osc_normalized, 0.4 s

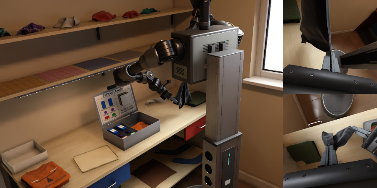R 379 -138 1109, 5 0 -100, -19 98 -1, 2. L 349 -11 964, -30 -63 -71, -94 31 12, 2. Base. Camera -1105 1079 1746, 81 -45 -36, -51 -86 -7

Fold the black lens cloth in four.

[-0.089, -0.068, -0.089, -0.011, 0.011, 0.302, 0.96, -0.144, 0.124, 0.129, 0.317, -0.050, 0.194, 1.00, 0.000, 0.000, 0.000]
